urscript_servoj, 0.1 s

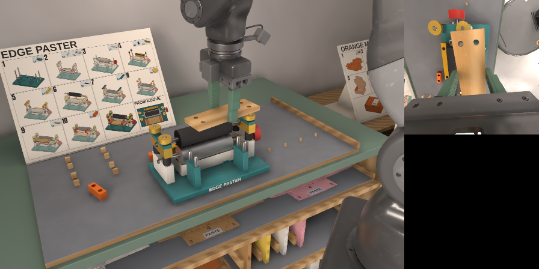R joints 11 24 104 -2 48 107, 434 -145 997, 6 -4 -100, -89 45 -7, 53. Torso joints 486. Base. Camera 122 483 1319, 44 -76 -48, -87 -49 -4
servoj([0.1917, 0.4132, 1.8233, -0.0343, 0.8436, 1.8692])
rq_move(132)
set_torso([0.486])
set_base([0.000, 0.000, 0.0000])

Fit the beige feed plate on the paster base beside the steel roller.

servoj([0.1285, 0.4621, 1.8853, -0.0484, 0.7291, 2.0406])
rq_move(155)
